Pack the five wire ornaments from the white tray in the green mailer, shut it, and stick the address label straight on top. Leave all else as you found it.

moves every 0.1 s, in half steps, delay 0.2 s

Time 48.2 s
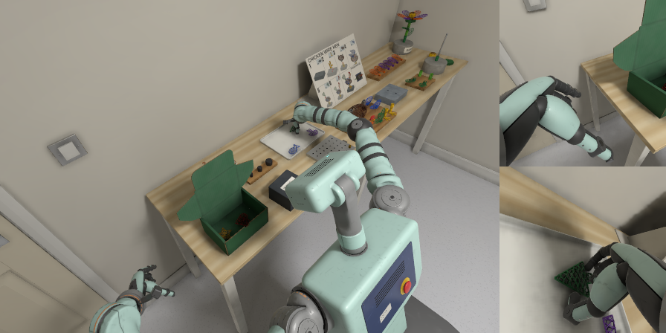C545 R543723533500600500502500600024t513514591i514565591m505537562e591666453 L425680327543582538566500425061t513511603i513411604m505463563e461676239

Ri500495501
Rt500501500
Rt500498500i500500501
Rt500501499i500499499m500500499
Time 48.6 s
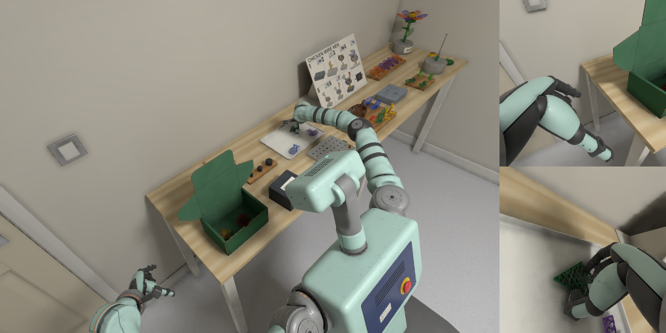C545 R543723533500600500502500600019t514516591i514559592m505537562e591666453 L425680327543582538566500425061t513511603i513411604m505463563e461676239

Rt500503499i500498499m500500497
Rt500504499i501496499
Rm500500497
Ri500495499m500500497
Rt500502500
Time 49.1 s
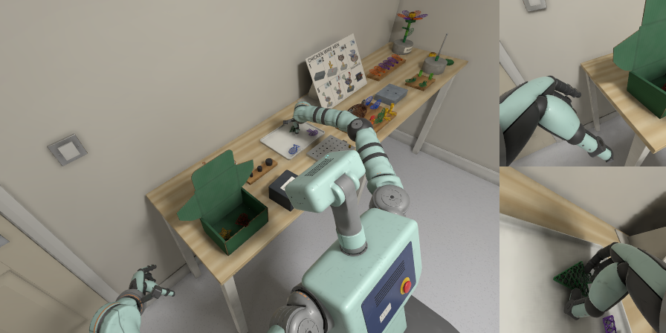C545 R543724533500600500502500600017t514518590i514559591m505537560e591666453 L425680327543582538566500425061t513511603i513411604m505463563e461676239

R501494498t500501500i500497500m500500497
R503478497m500500499
R503458497
R501432498
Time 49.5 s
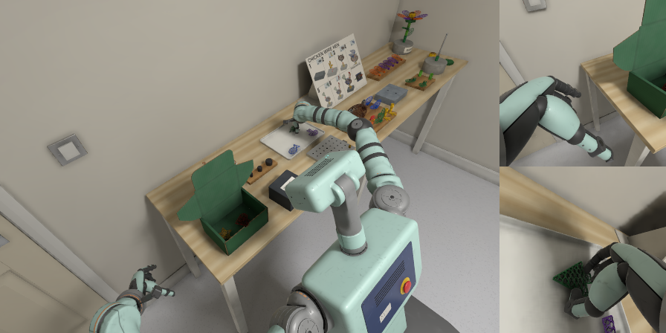C545 R543723533500600500502500600016t514518591i514558591m505537556e591666453 L425680327543582538566500425061t513511603i513411604m505463563e461676239

R501410496
R499400483500496500500
R493402468500492500500e507458485
R484424439500484500500e527456487
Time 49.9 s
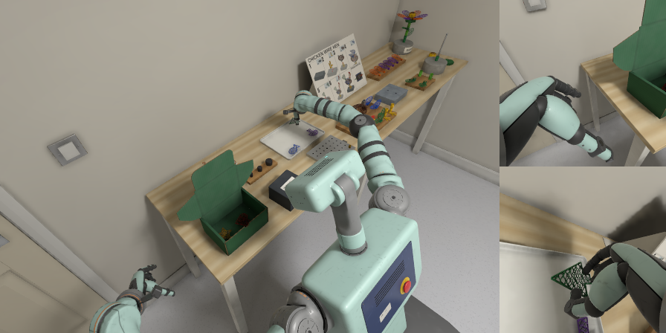C545 R542707533500600500501500600016t514518591i514558592m505537557e591661452 L425680327543582538566500425061t513511603i513411604m505463563e461676239

R476450414500476500500e546464487
R472472400498472499500e549476486
R471486396497472500500t500503499i501495498e542482488
R471494396497472500500m500500499e536488489
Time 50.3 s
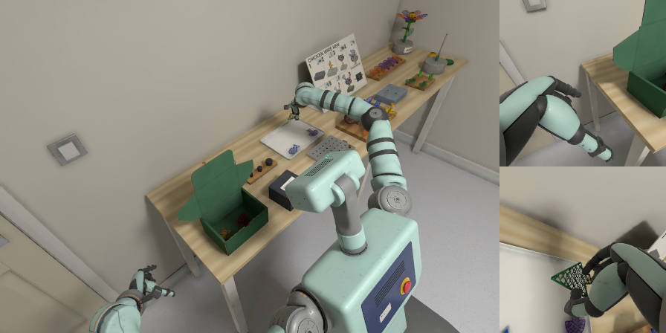C545 R538693518500600501487499599016t514518591i514558592m505537557e599652449 L425680327543582538566500425061t513511603i513411604m505463563e461677239

R469492395497470500500t500504499
R470494393497470500500m500500498
R469494395499470502500
R469494395497470500500
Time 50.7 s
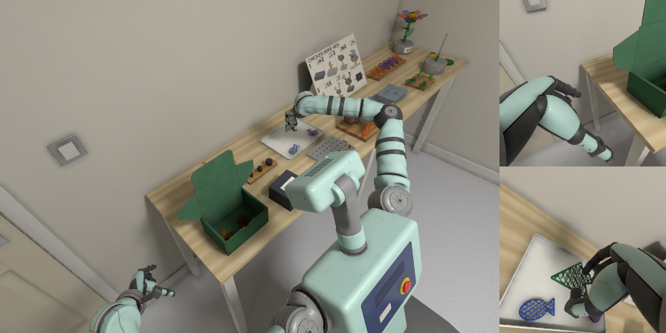C545 R531691495500600501466499594016t514519591i514557592m505537556e609648446 L425680327543582538566500425061t513511603i513411604m505463563e461677239

R468494393497470500500
R469494395498470499500
R469494395497470500500e487482494
R470494393497472500500
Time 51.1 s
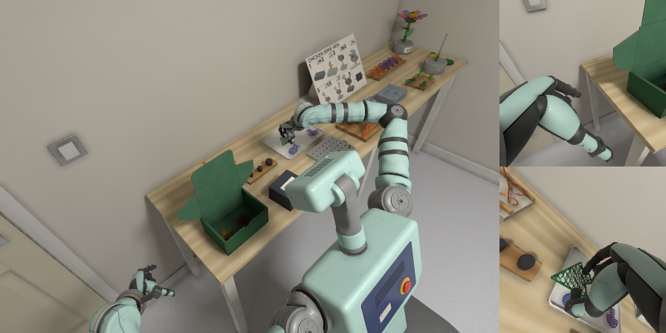C545 R523690472500600501446499584015t514519591i514557592m505537555e611647444 L425680327543582538566500425061t513511603i513411604m505463563e461677239

R469494392497472500500
R466494395497470500500
R461496398497468500500
R454496400497468500500
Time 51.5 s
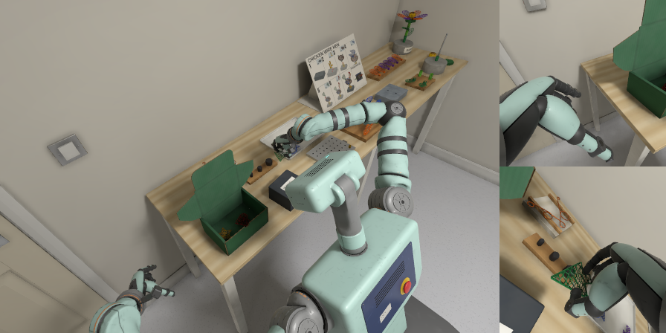C545 R516689449500600501429499570015t514519591i514557592m505537555e608643443 L425680327543582538566500425061t513511603i513411604m505463563e461677239

R446496403499470502500
R438496410499470502500e423480489
R430498416497470500500e417484487
R423498421497470500500
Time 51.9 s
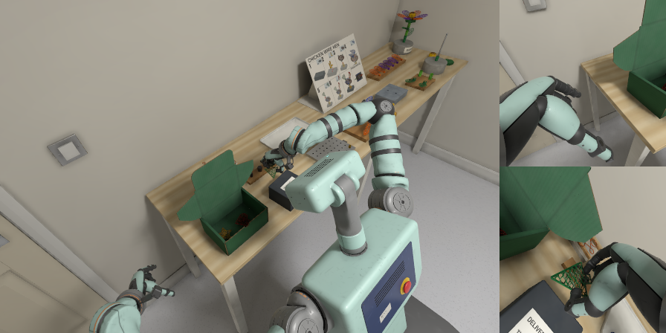C545 R505688428500600501415500552015t514519591i514557592m505537555e597638442 L425680327543582538566500425061t513511603i513411604m505463563e461677239

R418500427499470502500
R417500431499470502500
R418500430499470502500
R416500428499470502500
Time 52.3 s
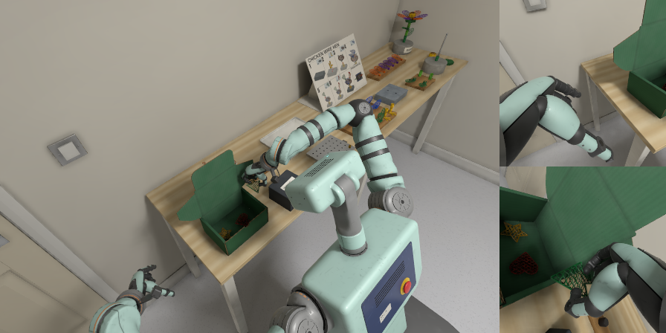C545 R487688412501600501405500532015t514519591i514557592m505537555e579636438 L425680327543582538566500425061t513511603i513411604m505463563e461676239

R420508431497472503500
R439540448497478503500
R461576466499484502500e447548494
R482596484e463548503
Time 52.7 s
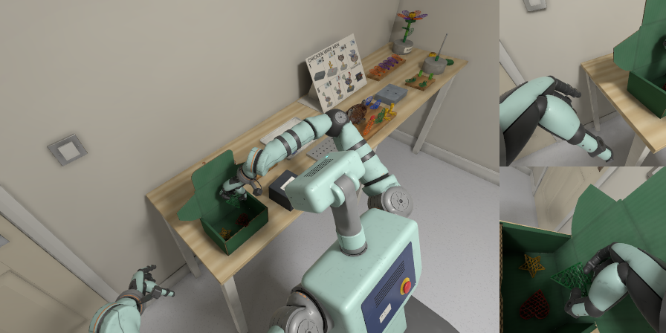C545 R469690397501600501401501511015t514519591i514557592m505537554e559639432 L425680327543582538566500425061t513511603i513411604m505463563e461676239

R497602495
R501592498
R503576500
R504556498
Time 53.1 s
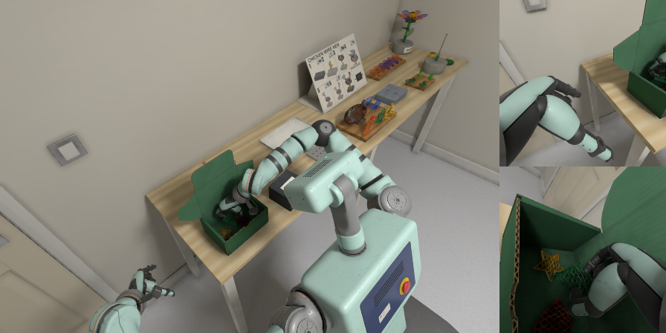C545 R465712394501600500400501506015t514519591i514557592m505537555e551649432 L425680327543582538566500425061t513511603i513411604m505463563e461677239

R504538498
R503518500
hold
hold
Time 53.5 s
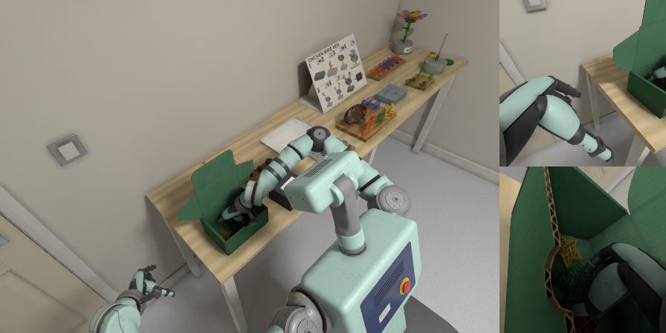C545 R466723394500600500400500506015t514519591i514557592m505537555e548656434 L425680327543582538566500425061t513511603i513411604m505463563e461677239

Rt500501499i500497499
Rt500499500i500499500
Ri500501500
Rt500498500i500502500
Rt500497500i500503500
Rt500497500i500503500
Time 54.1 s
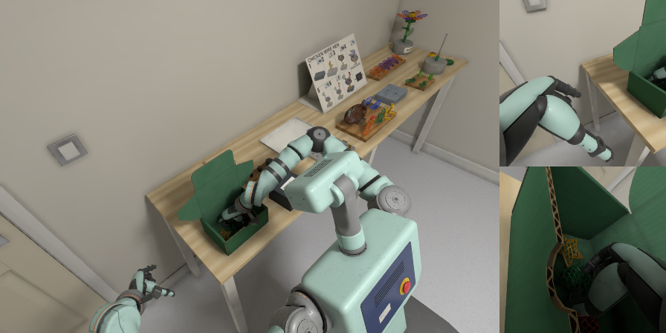C545 R465723394500600500400500506016t514518591i514558592m505537555e548657434 L425680327543582538566500425061t513511603i513411604m505463563e461677239

Rt498492500i499510500m500500503
Rm500500505
Rt499496500i499506500m500500505
Rm500500505
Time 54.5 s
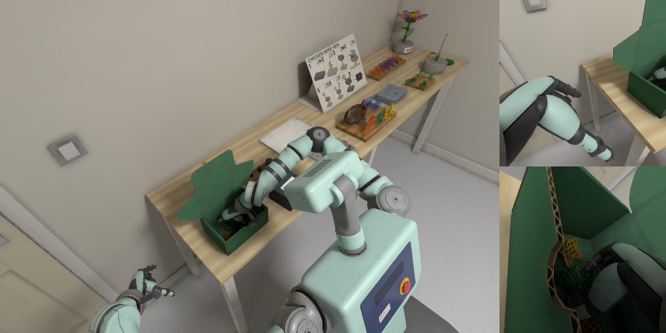C545 R465723394500600500400500506026t513512591i514565592m505537556e548657434 L425680327543582538566500425061t513511603i513411604m505463563e461677239

R503482500
R503454500
R503424500
R503402500
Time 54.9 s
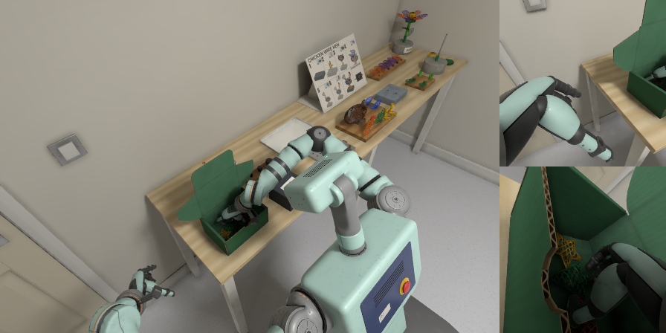C545 R465721394501600500400501506030t512510591i513569592m505537562e548656434 L425680327543582538566500425061t513511603i513411604m505463563e461677239

R504394501
R509394505500502500500e523452488
R529414522500510500500e537454497
R557448544500522500500
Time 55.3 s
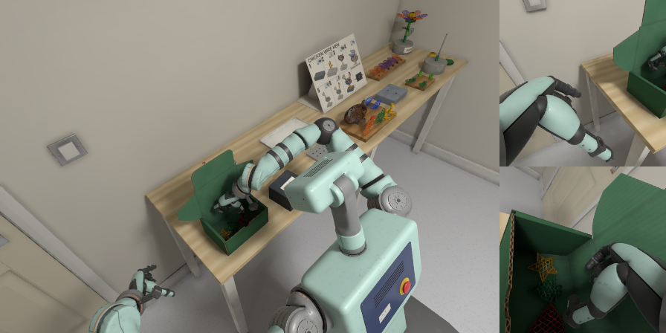C545 R466700395500600500400500506030t512510591i513569592m505537562e552647432 L425680327543582538566500425061t513511603i513411604m505463563e461677239

R577476561500532500500
R585490567500534500500
R586496569500534500500
R585498567500534500500
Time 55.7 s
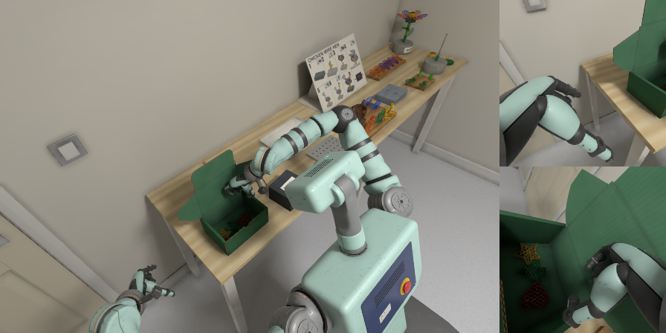C545 R478690405500600500403500524030t512510591i513569592m505537562e565638434 L425680327543582538566500425061t513511603i513411604m505463563e461676239

R585500567501534498500
R585500570500534497500
R581500575500536497500e576502510
R575502578501536498500e570506507
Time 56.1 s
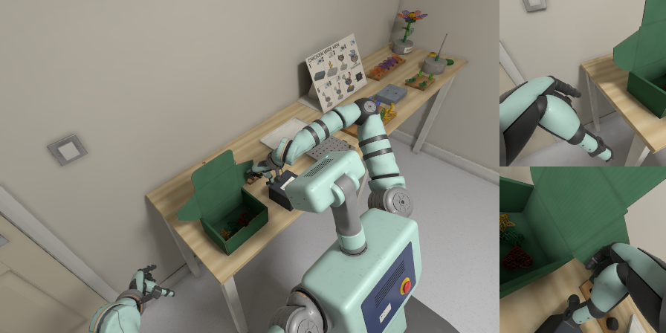C545 R497690420499600500412499548030t512510591i513569592m505537562e583635439 L425680327543582538566500425061t513511603i513411604m505463563e461676239

R573506581501534498500e564514508
R567508584501534498500
R564508589501536498500
R559510590501536498500
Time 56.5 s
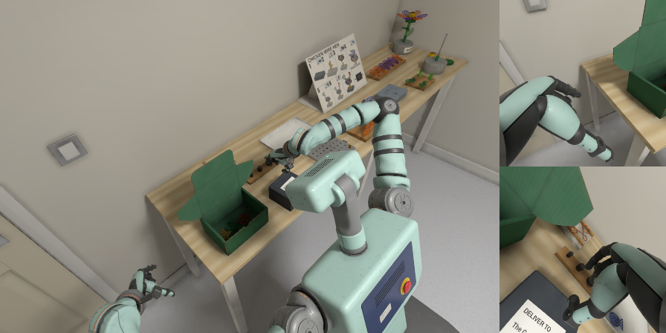C545 R513691437499600500427500569030t512510591i513569592m505537562e601637441 L425680327543582538566500425061t513511603i513411604m505463563e461676239

R557510593501534498500
R556510595501534498500
R554512594501536498500
R555512592501536498500
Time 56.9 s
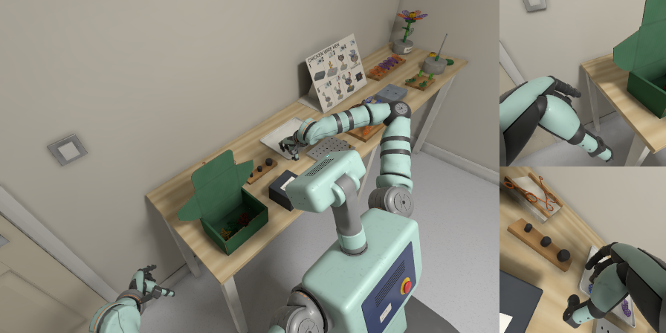C545 R525694457500600499447500585030t512510591i513569592m505537562e612643442 L425680327543582538566500425061t513511603i513411604m505463563e461676239

R555512592503534500500
R554510594503534500500e511512502
R556512595501534498500e503508503
R556510595501534498500e499508504
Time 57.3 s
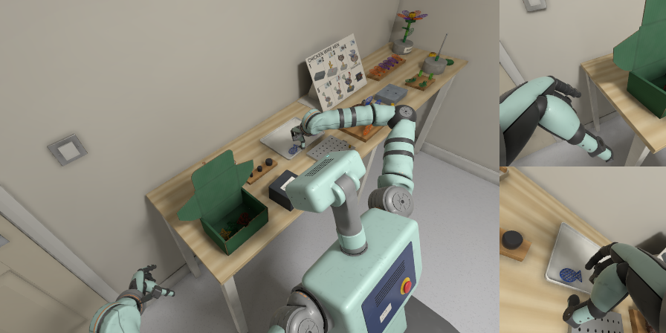C545 R537697477500600500471500596030t512510591i513569592m505537562e618648443 L425680327543582538566500425061t513511603i513411604m505463563e461676239

R555510592503536500500
R555512592503536500500
R554512594503534500500
R554510594503534500500
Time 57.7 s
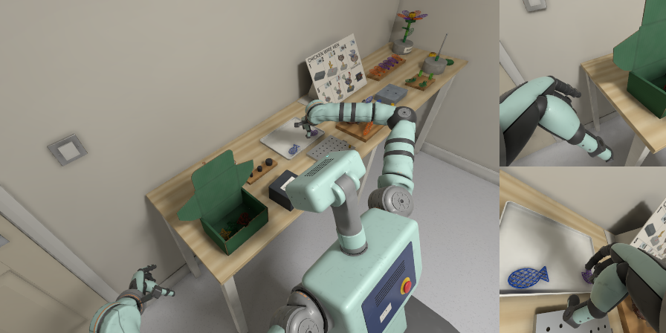C545 R549699497500600499497501600030t512510591i513569592m505537562e619649443 L425680327543582538566500425061t513511603i513411604m505463563e461676239

R549510581503530500500
R539508565503524500500
R526502543501516498500
R513500519501508498500
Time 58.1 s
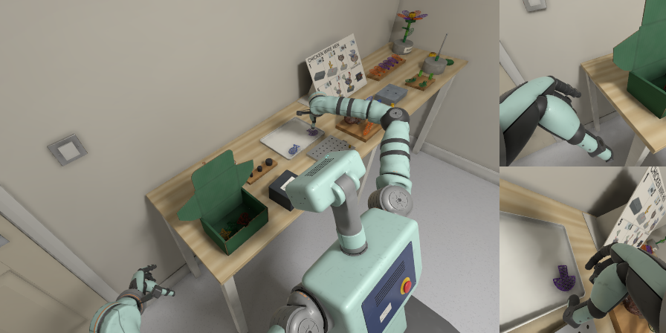C545 R560702516499600499520501598030t512510591i513569592m505537562e615652446 L425680328543582538566500425061t513511603i513411604m505463563e461676239

R505498504
hold
hold
R502528501e490502502
R503558503
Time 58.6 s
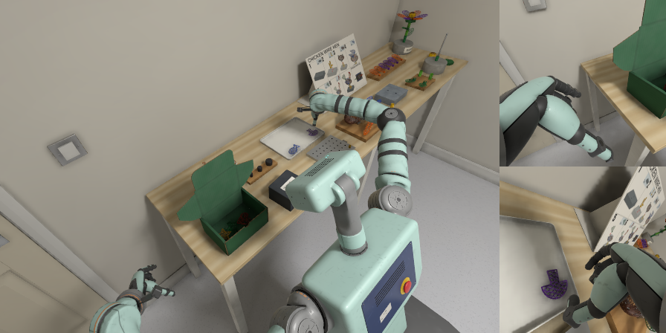C545 R562702520500600500526500597030t512510591i513569592m505537562e613652447 L425680327543582538566500425061t513511603i513411604m505463563e461676239

R505574504502500501500
R505576504
R503556500
R501532496
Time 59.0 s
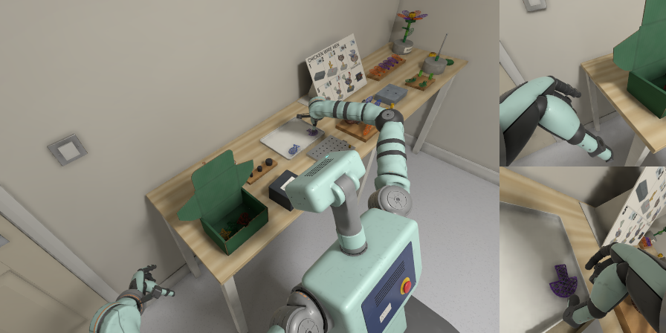C545 R562713521500600500526500597030t512510591i513569592m505537562e612655448 L425680327543582538566500425061t513511603i513411604m505463563e461676239

R501516490
R500508487
hold
R501498498
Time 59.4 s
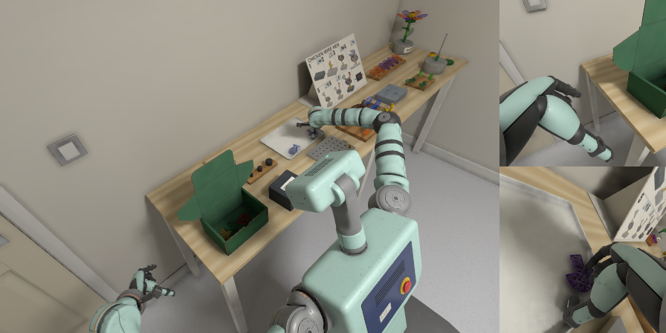C545 R562723520500600501525500597030t512510591i513569592m505537562e611658449 L425680327543582538566500425061t513511603i513411604m505463563e461676239

hold
R501498498
Rt501502500i500497500
Rt501505500i500495500
Rt501506500
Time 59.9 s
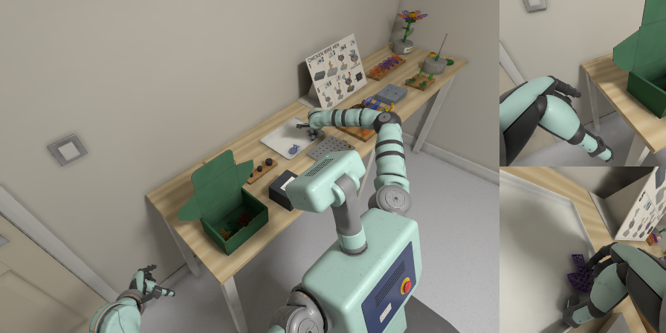C545 R562723519500600500526500597030t512510591i513569592m505537562e611658449 L425680327543582538566500425061t513511603i513411604m505463563e461676239

Ri501495500
Ri501495500
Ri500495500
Rt500498500i500499500
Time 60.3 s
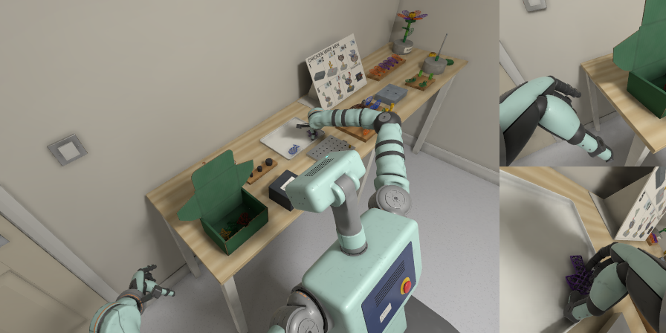C545 R562723519500600500526500597022t513515591i513564592m505537562e611658449 L425680327543582538566500425061t513511603i513411604m505463563e461676239

Rt500501499i500498499m500500498
Rt500502499m500500497
Rt500505499i500496499
Rm500500497
hold
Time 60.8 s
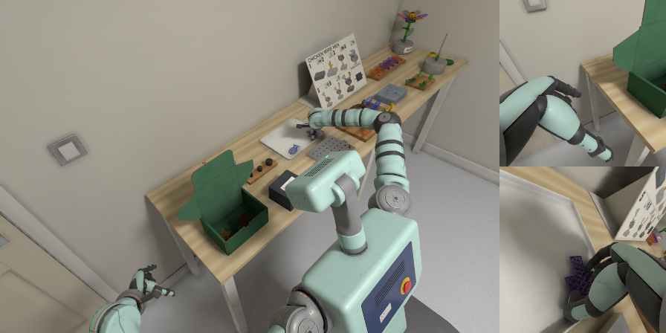C545 R562723519500600500526500597021t513516590i514561591m505537560e612658449 L425680327543582538566500425061t513511603i513411604m505463563e461676239

Ri501496499m500500497
R501494498
R501480498m500500497
R503458500
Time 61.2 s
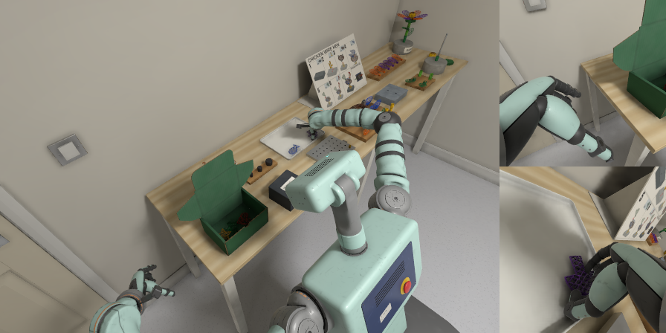C545 R562723519500600500525500597019t513517590i514561591m505537557e612658449 L425680327543582538566500425061t513511603i513411604m505463563e461676239

R503432500t501504499i500496499m500501498
R501410496e501474490
R495402485501496498500e499470489
R485402471501490498500e503472487
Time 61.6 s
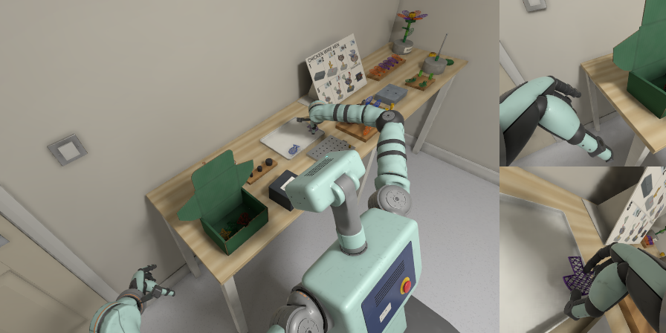C545 R562712519499600500525500597019t514517590i514560591m506537554e613656448 L425680328543582538566500425061t513511603i513411604m505463563e461676239

R470424446500482500500e510478488
R457448424500474500500e516484487
R452470411498468499500e513488490
R449488406498468499500e511494493
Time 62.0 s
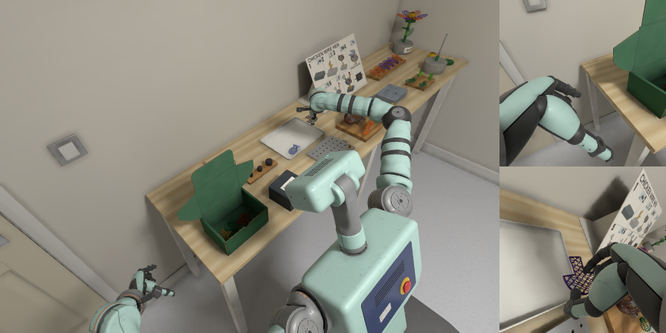C545 R557694511500600501515499599019t514518590i514560591m505538554e616650444 L425680327543582538566500425061t513511603i513411604m505463563e461677239

R446492403499466502500e504492495
R447494405497466500500e498492496
R449494403497466500500e493488496
R446496403497466500500
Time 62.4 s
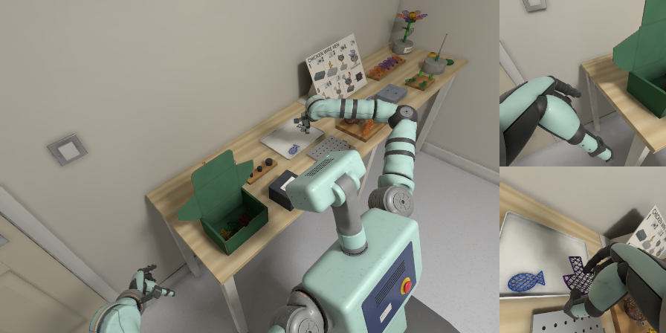C545 R545691490500600502490498599019t514518590i514560591m505538554e619648442 L425680327543582538566500425061t513511603i513411604m505463563e461676239

R446494403497466500500
R446494403499466502500
R447494405499466502500
R447494405497466500500
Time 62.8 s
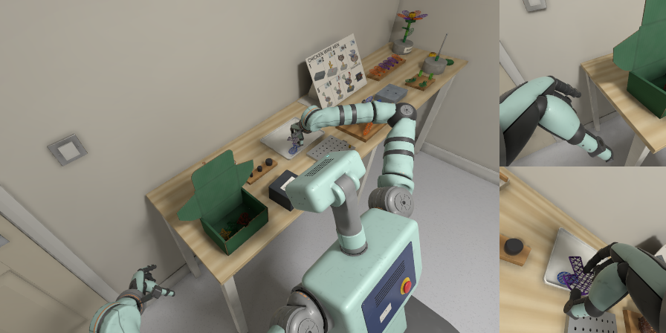C545 R533690470500600501465499594019t514518590i514560591m505538554e617645442 L425680327543582538566500425061t513511603i513411604m505463563e461676239

R446494403497466500500e456474496
R446494403499466502500
R444494405499466502500
R442496408497466500500
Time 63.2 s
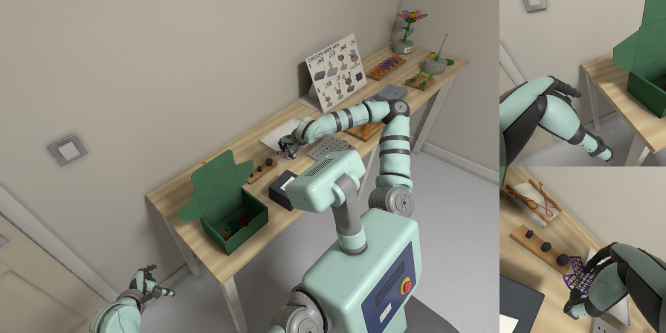C545 R521689449500600501443499582019t514518590i514560591m505538554e610640441 L425680327543582538566500425061t513511603i513411604m505463563e461676239

R436496411497466500500
R432496413497464500500
R430498416499464502500
R426500421499466502500e418494485
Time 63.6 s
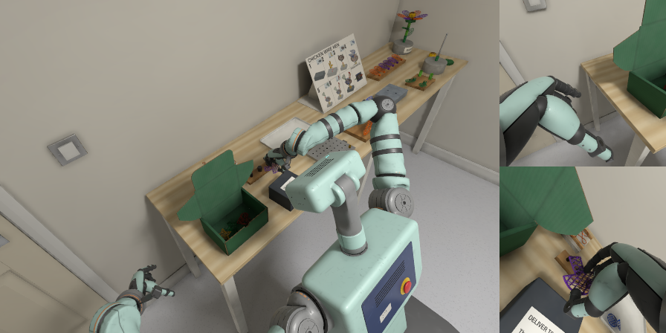C545 R507688430500600501424499565019t514518590i514560591m505538554e597635440 L425680327543582538566500425061t513511603i513411604m505463563e461676239

R422500422499466502500e415498482
R420498424497466503500e415508482
R420498424497466503500
R422500425497466500500
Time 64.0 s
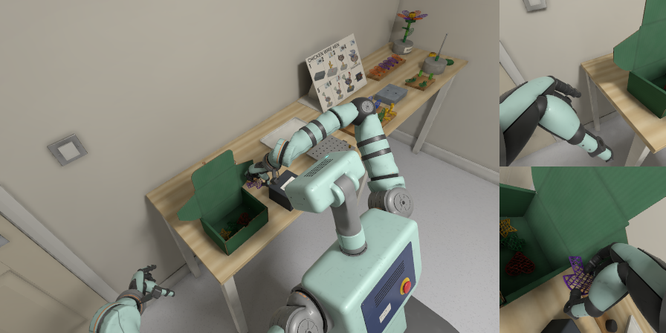C545 R490688413500600501410500543019t514518590i514560591m505538554e580633436 L425680327543582538566500425061t513511603i513411604m505463563e461677239

R421500427499466502500
R422506428497466503500
R434532438497472503500
R451562453499478502500
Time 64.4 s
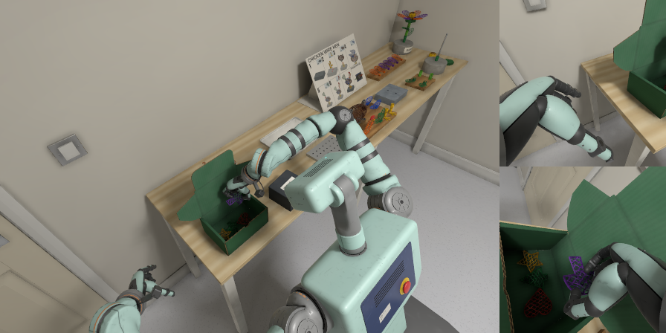C545 R472688397500600501402500519019t514518590i514560591m505538554e562636431 L425680327543582538566500425061t513511603i513411604m505463563e461677239

R474588475
R494600492497496503500e472548508
R503594497e478544510
R504576498
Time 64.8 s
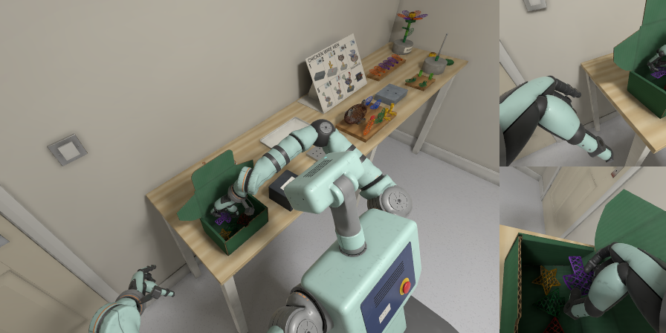C545 R463703389500600500400500506019t514518590i514560591m505538554e548645428 L425680327543582538566500425061t513511603i513411604m505463563e461677239

R501556498
R501538498
R504518498
Rt499503499i501495498
